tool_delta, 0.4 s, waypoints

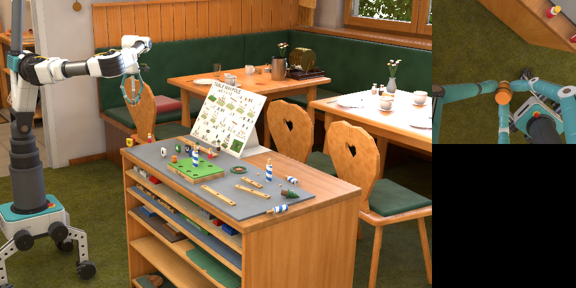R -415 695 2699, 0 100 0, -74 0 -67, 20, tips 0 -16 198, 13 8 199, -15 9 199. Base. Camera 1628, 0 32 95, 100 0 0

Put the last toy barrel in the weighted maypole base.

R501500500500500500485t500511496i484493494m517492493 B491459509
